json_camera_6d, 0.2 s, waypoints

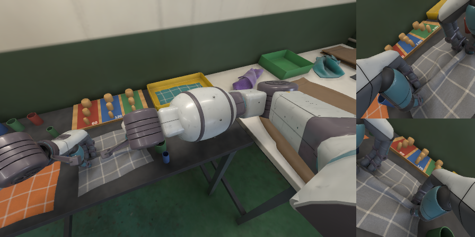R -153 99 590, 0 66 75, -46 -67 58, 0, tips 21 50 154, 30 68 155, 5 66 155. L -318 138 557, 1 66 75, 12 75 -65, 14, tips 21 -33 153, 30 -71 155, 6 -65 155. Head -32 49. Camera 530, 0 -66 -75
{"right": {"position": [-0.153, 0.099, 0.590], "rotation": [-0.886, 0.348, -0.308, -0.465, -0.670, 0.579], "gripper": 0.000, "thumb": [0.021, 0.050, 0.154], "index": [0.030, 0.068, 0.155], "middle": [0.005, 0.066, 0.155]}, "left": {"position": [-0.318, 0.138, 0.557], "rotation": [0.992, -0.103, 0.072, 0.125, 0.748, -0.652], "gripper": 0.014, "thumb": [0.021, -0.033, 0.153], "index": [0.030, -0.071, 0.155], "middle": [0.006, -0.065, 0.155]}, "head": [-0.550, 0.849]}

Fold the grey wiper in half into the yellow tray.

{"right": {"position": [-0.153, 0.101, 0.592], "rotation": [-0.887, 0.347, -0.306, -0.462, -0.671, 0.579], "gripper": 0.000, "thumb": [0.025, 0.083, 0.140], "index": [0.029, 0.046, 0.146], "middle": [0.007, 0.053, 0.149]}, "left": {"position": [-0.318, 0.139, 0.557], "rotation": [0.992, -0.103, 0.071, 0.124, 0.747, -0.653], "gripper": 0.007, "thumb": [0.021, -0.040, 0.152], "index": [0.030, -0.065, 0.154], "middle": [0.006, -0.064, 0.154]}, "head": [-0.545, 0.849]}
